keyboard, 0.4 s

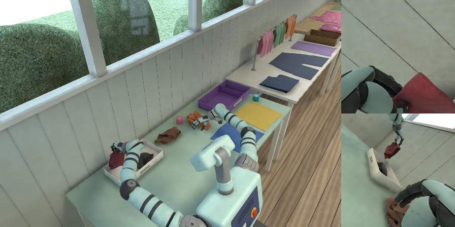R 138 1151 1365, -40 91 -10, -88 -41 -22, 53, tips 13 6 104, 18 72 105, 4 72 105. L -369 1053 1068, -38 90 21, 78 43 -45, 7, tips 11 -32 104, 19 -51 105, 4 -53 105. Base. Camera 1267, -3 59 80, 100 5 0

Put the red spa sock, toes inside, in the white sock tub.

L> a36 f5 w18 i1 q2 j3 x7
